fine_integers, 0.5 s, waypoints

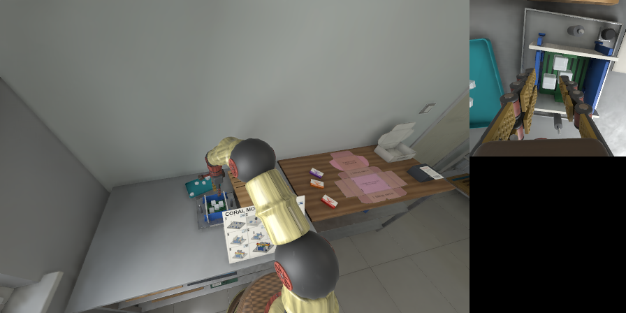R 624 226 1008, 0 0 -100, -95 -30 0, 33. Base. Camera 57 185 1834, 72 -8 -69, -10 -99 0
62401,22627,100766,-25328,18511,24,3325,0,0,0

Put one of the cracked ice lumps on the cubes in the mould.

74444,29793,98801,-30887,5815,92,3326,-13,-3,2
